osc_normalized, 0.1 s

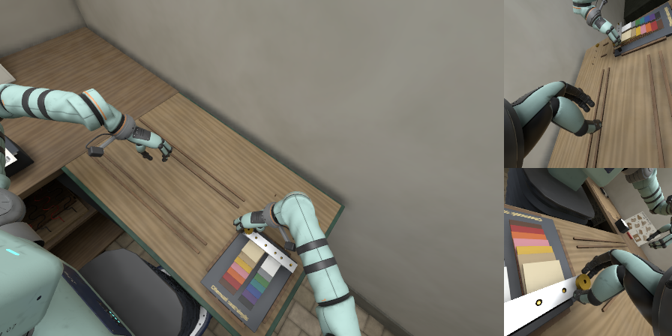R 436 -129 923, 0 0 -100, -53 85 0, 31, tips 12 17 104, 20 61 106, 5 61 105. L 402 198 1021, 0 0 -100, -71 71 0, 25, tips 13 -21 104, 20 -58 105, 5 -58 105. Base. Camera 242 -193 1599, 47 24 -85, 61 -79 11

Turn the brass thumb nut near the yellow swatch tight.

[-0.003, 0.005, 0.000, -0.003, -0.005, 0.282, 0.30, -0.001, 0.014, 0.006, 0.000, -0.024, 0.000, 0.000, -0.017, 0.002, 0.000, 0.000, 0.000, 0.000, 0.000, 0.000, 0.38, 0.000, 0.000, 0.000, 0.000, 0.000, 0.000, 0.000, 0.000, 0.000, 0.000, 0.000, 0.000]
